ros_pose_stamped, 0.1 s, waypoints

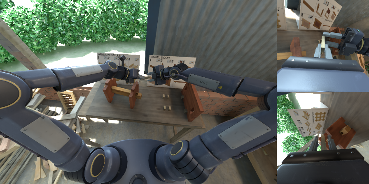R 520 -86 288, 54 54 -65, -70 -14 -70, 32. L 491 -33 312, 38 -72 -58, -44 -69 58, 11. Base. Camera 49 -2 719, 62 -1 -78, -2 -100 0
right_pose: {position: {x: 0.5203, y: -0.0859, z: 0.2881}, orientation: {x: -0.751, y: 0.511, z: -0.081, w: 0.412}}
right_gripper: {position: 0.0320}
left_pose: {position: {x: 0.4914, y: -0.0332, z: 0.3120}, orientation: {x: 0.878, y: -0.134, z: 0.271, w: 0.371}}
left_gripper: {position: 0.0110}
base: {forward: 0.0000, left: 0.0000, turn_left: 0.000}

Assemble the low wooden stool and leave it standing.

right_pose: {position: {x: 0.5191, y: -0.0866, z: 0.2881}, orientation: {x: -0.754, y: 0.505, z: -0.082, w: 0.412}}
left_pose: {position: {x: 0.4914, y: -0.0331, z: 0.3120}, orientation: {x: 0.877, y: -0.140, z: 0.275, w: 0.368}}
left_gripper: {position: 0.0000}
